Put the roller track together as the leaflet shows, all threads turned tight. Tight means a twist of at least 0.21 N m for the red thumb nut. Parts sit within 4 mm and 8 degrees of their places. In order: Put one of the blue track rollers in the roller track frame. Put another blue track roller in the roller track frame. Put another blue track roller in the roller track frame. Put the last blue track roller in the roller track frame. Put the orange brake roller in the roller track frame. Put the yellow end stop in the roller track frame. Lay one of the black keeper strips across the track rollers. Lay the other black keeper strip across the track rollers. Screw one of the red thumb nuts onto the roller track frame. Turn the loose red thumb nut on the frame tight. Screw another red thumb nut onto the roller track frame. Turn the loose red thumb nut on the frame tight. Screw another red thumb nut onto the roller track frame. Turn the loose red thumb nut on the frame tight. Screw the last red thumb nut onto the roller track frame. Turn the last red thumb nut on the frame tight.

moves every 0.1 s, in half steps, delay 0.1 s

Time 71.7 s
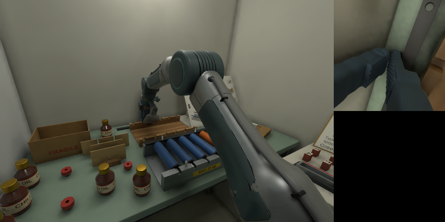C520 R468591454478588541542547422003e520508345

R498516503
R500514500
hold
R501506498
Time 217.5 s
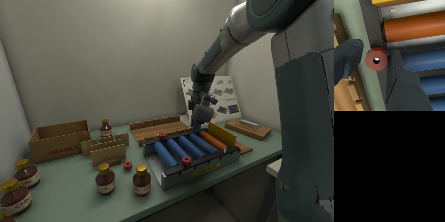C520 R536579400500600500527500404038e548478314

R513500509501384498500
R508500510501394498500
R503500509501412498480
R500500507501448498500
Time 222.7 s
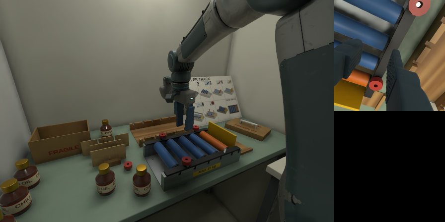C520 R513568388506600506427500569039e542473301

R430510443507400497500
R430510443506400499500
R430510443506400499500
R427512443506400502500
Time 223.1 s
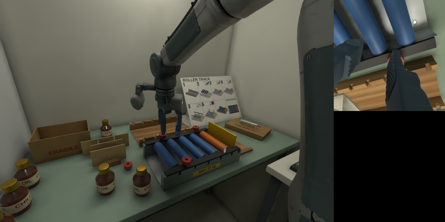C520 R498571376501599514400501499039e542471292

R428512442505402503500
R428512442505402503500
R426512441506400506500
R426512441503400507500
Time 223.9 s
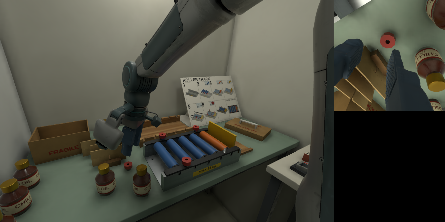C520 R468579353477597505484501401039e538471288

R493538493498490503500
hold
hold
hold
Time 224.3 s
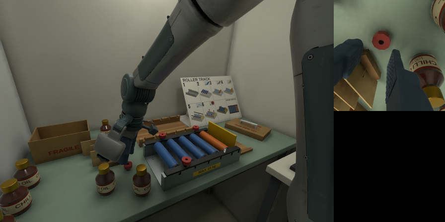C520 R467584352476597503488500401039e536471290

hold
R503514499
R504528500
R503534499
R501534498
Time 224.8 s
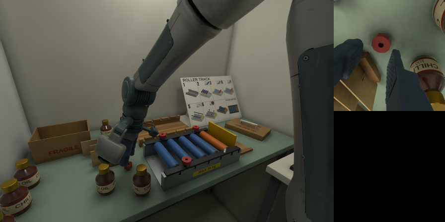C520 R468588352476597503488500401039e535472292

R501532498
R503530499
R503518499
R502506501
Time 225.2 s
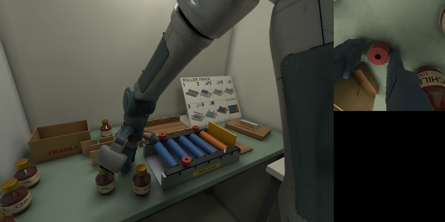C520 R468594352476597503488500401039e533473295

hold
hold
R502502501500500500479
hold
hold
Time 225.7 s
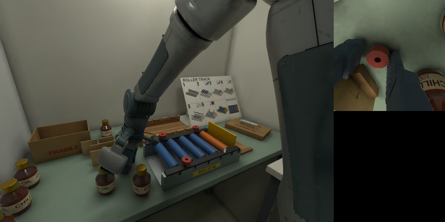C520 R468594352476597502488499401030e533473295

hold
hold
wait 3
R506472502502502501500
R515444503502506501500
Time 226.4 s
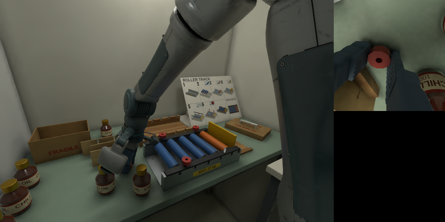C520 R468592353476597503487500401029e534473294

R537432505501516498500
R558440509499526497500
R581452514500534500500
R596464517500538500500
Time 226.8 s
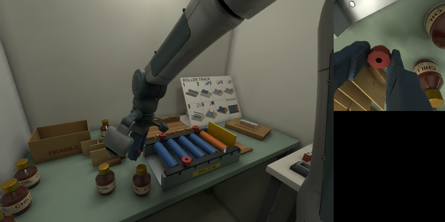C520 R480579355476597507470500405029e544469284

R605474518500542500500
R607482519499544497500
R607484519499544497500
R607484519499544497500
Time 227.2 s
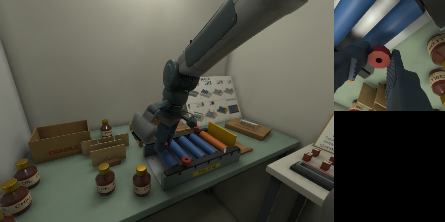C520 R502573359479597514441499419029e552468274

R607484519499544497500
R607484519501544498500
R607484519501544498500
R610486518499544497500
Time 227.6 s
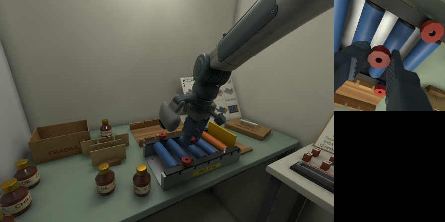C520 R525569363485597519418498443029e554468267

R610490518499544497500
R602496518499544497500
R583510515499536497500
R562522511499526497500
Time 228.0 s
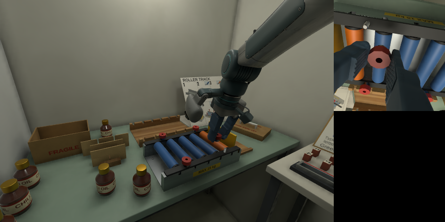C520 R547568367491597522404498470029e553468266

R533518505
R511508502501504498500
hold
hold
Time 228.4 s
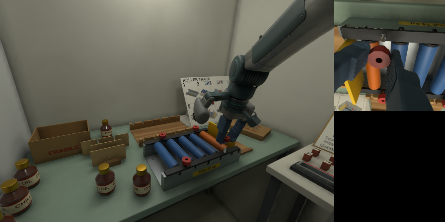C520 R551570368494597523403499476029e553468268

R503510492
R504516486501500503500
R504518491
R502518497
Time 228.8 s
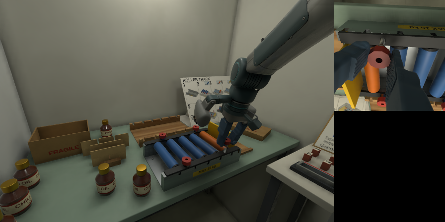C520 R551573366493597523403498476029e553468267

R501520498
R500518500
R498518499
R499516497
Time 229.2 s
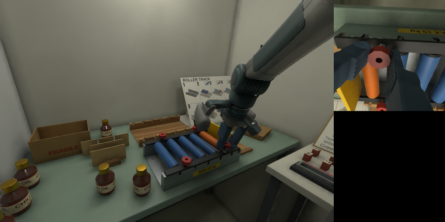C520 R551577366493597523403498476029e553468269

R501510498
hold
R499504497
hold
R499504497500500500510
R499504497500500500509
hold
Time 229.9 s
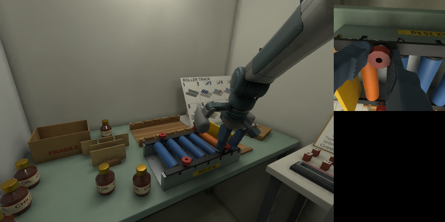C520 R552578366493597523403499476029e553468269

hold
R499502497498492499500
R498502492496458495500
R500500486493420493500
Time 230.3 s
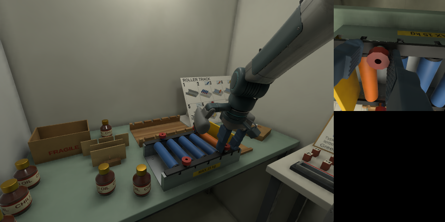C520 R551578366492597522405499470038e553468270

R505502482490398489500
R509502482486388484500
R515504484487386480500
R520502491491386480500
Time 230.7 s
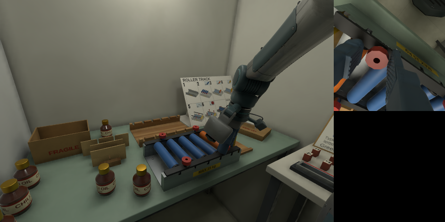C520 R553578362490599506453501412038e554468277

R522502495496384483500
R520502499500384486500
R517502504501386491500
R513500509500386496500
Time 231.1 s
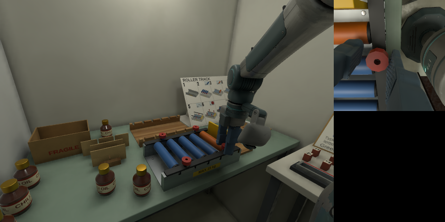C520 R557578362500600500538500408038e554469279

R510502511500392500500
R505502510500406500480
R500502507500444500500
R500500504501480498500
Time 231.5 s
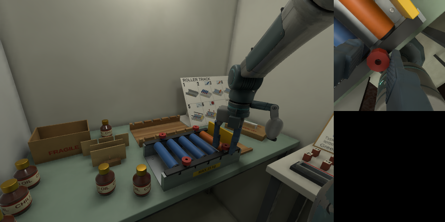C520 R559578364500600499591500458036e554469282

R498500503
R499502502502508501500
R497502498502544501500
R493504493502584501500
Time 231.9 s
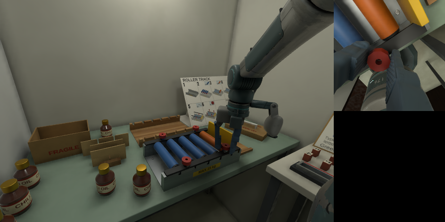C520 R559578364500600499590500456029e554469281

R490504493502606501500
R487504494502616501500
R486504496502620501500
R484504499501622503500
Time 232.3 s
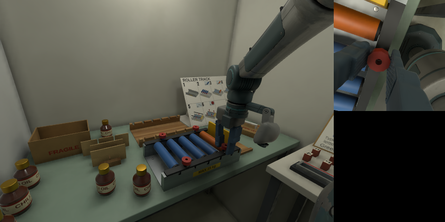C520 R557578362501600500532500405029e554469279

R484502502501620503500
R485502505501620503500
R486504507503620502500
R488504511503620502500
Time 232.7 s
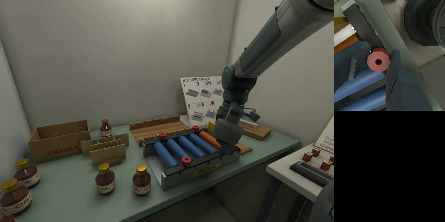C520 R554578362501600499446500416029e553469280

R490502512501620503500
R493502515502620501500
R496502514503620502500
R500502514503620502500
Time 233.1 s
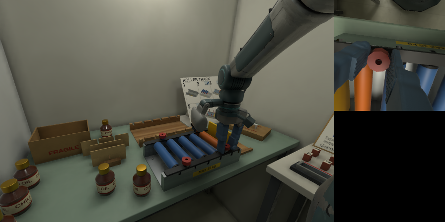C520 R552578365501600499401501490029e553469283

R503504514502620501500
R506502513503620502500
R508502510503618502500
R509504508502618501500
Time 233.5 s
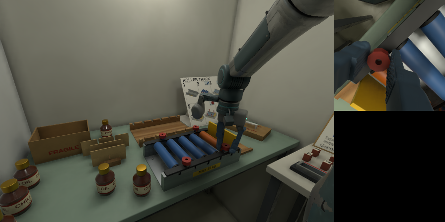C520 R553578368500600499431501572029e553469286

R511504505502618501500
R512504503503620499500
R512504500503620499500
R511504498503618499500
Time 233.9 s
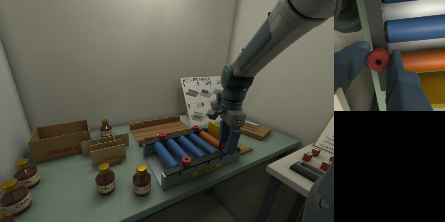C520 R556578369500600499513501599029e554469287

R509504494503618499500
R508504491503618499500
R507504490503612499500
R504504491501598498500
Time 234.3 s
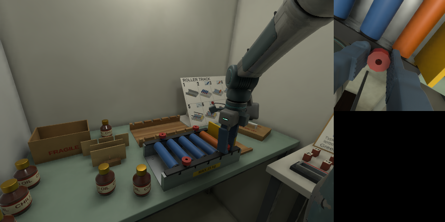C520 R559578367499600500585501553029e554469284

R500504496501560498500
hold
hold
hold
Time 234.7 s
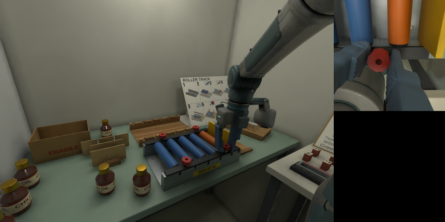C520 R559578366499600500598501519029e554469284

R499502502501500498510
hold
hold
hold
R499502502500478500500
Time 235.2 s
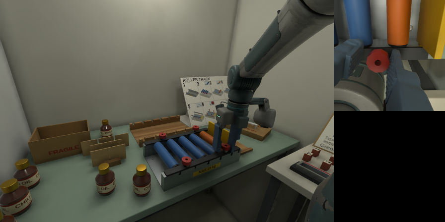C520 R559578366500600500598500519039e554469284

R498500506500438500500
R498500511500406500500
R492500512501390498500
R486500510501384498500
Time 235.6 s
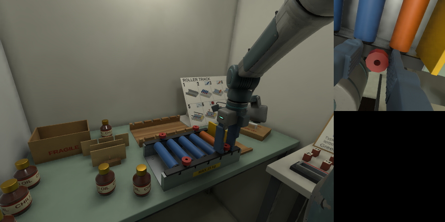C520 R559578368500600500576500565039e554469286

R484500506500382500500
R484502502500382500500
R484502499500382500500
R482502495500382500500
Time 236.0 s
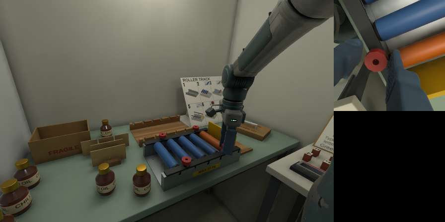C520 R555578370500600500497500600039e554469287

R484502492500382500500
R487500487500382500500
R489500484500382500500
R492502483500382500500
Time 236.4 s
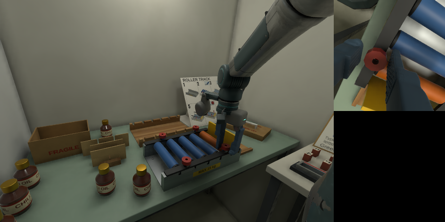C520 R552578368500600500420500560039e553469284

R496502483500382500500
R500500481500382500500
R503500481498384499500
R506502483498384499500
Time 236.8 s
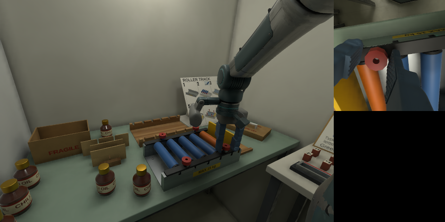C520 R551578364500600500403500474039e553469281

R510502485500382500500
R513502487500382500500
R515502491499382497500
R518502495499382497500
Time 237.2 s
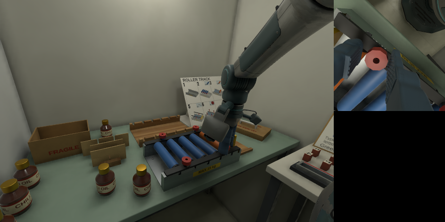C520 R554578362499600500459500409039e553468279

R518500498500382500500
R518500502500382500500
R517502506499382497500
R513502509499386497500
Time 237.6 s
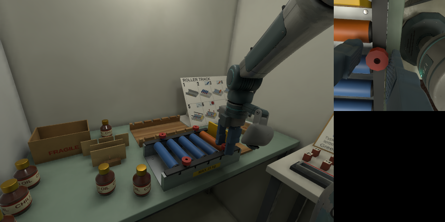C520 R557578362499600500546500411039e554469280

R507502512501394498500
R502502508501422498479
R500502504500464500500
R499500502500492500500
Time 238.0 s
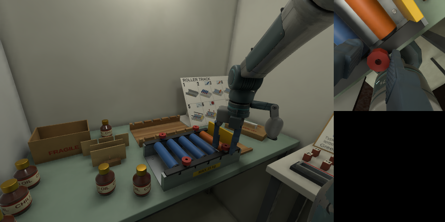C520 R559578364500600500591500460039e554469281

hold
hold
hold
R498502496502524501500
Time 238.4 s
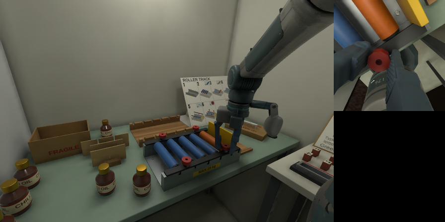C520 R559578364500600500592500460028e554469282

R495502492502562501500
R492502490502594501500
R489500491500610500500
R485500493499616502500
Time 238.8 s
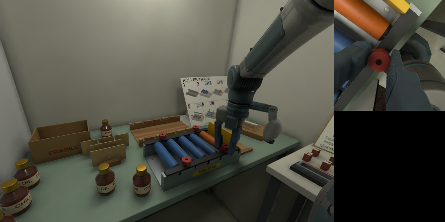C520 R558578363500600500560500420028e554469280

R484502495501618503500
R484500499501618503500
R484500502501618503500
R485500505501618503500
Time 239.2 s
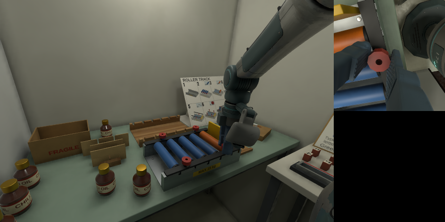C520 R555578362501600500475500403028e553469280

R487502509502618501500
R489502510502618501500
R492502512503616502500
R494502513503616502500
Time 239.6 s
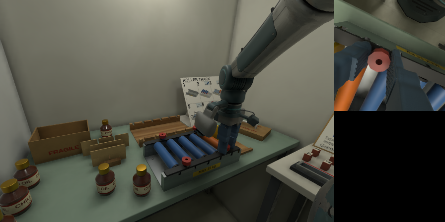C520 R552578364501600499409501460028e553469282

R499500513501618503500
R500502514501618503500
R504502512503618502500
R507502512504618500500
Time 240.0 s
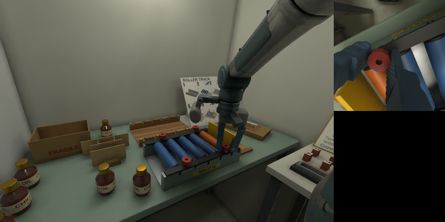C520 R553578367500600499411501546028e553469285

R508502510502618501500
R510502507502618501500
R512502503503618499500
R513502501503618499500
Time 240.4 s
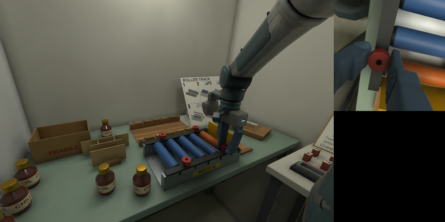C520 R555578369500600499480501598027e554469286

R514502497502620501500
R513502494502620501500
R513502491501618498500
R509502489500614500500
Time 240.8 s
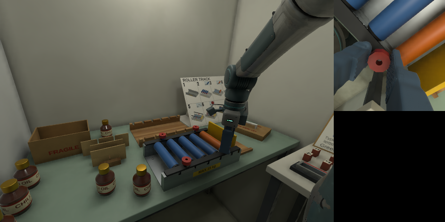C520 R558578368499600500565500576027e554469285

R508502488500606500500
R504502491498578499500
R502502494500536500500
R499502497500508500500
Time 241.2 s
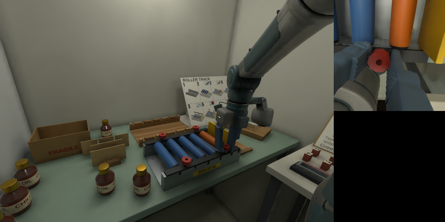C520 R559578366500600500598500520027e554469283

hold
hold
R500502500500500500511
hold
hold
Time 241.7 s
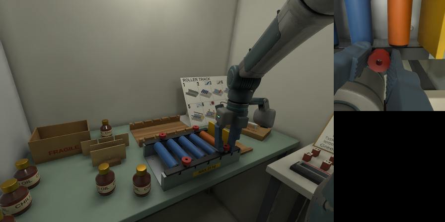C520 R559578366500600500598500519029e554469284

hold
R500500500500480500500
R501500506500442500500
R500502512500412500500
